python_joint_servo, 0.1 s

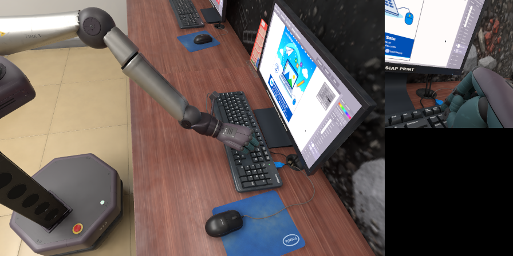R joints 45 88 -34 51 -147 26 -146, 447 -723 68, 42 -56 -72, -10 -81 57, 0, tips 21 44 80, 17 46 124, 6 43 74, -10 40 66, -22 39 60. Torso joints 688. Camera -26 -754 659, 54 31 -78, 55 -83 5
arm.servo_j([0.794, 1.535, -0.585, 0.896, -2.562, 0.459, -2.554])
arm.gripper.move(0.000)
arm.move_thumb(0.021, 0.044, 0.080)
arm.move_index(0.017, 0.046, 0.124)
arm.move_middle(0.006, 0.043, 0.074)
arm.move_ring(-0.010, 0.040, 0.066)
arm.move_little(-0.022, 0.039, 0.060)
torso.move(0.688)

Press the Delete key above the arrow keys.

arm.servo_j([0.795, 1.534, -0.584, 0.897, -2.567, 0.460, -2.551])
arm.move_index(0.017, 0.048, 0.124)
arm.move_middle(0.006, 0.043, 0.075)
arm.move_little(-0.022, 0.038, 0.060)
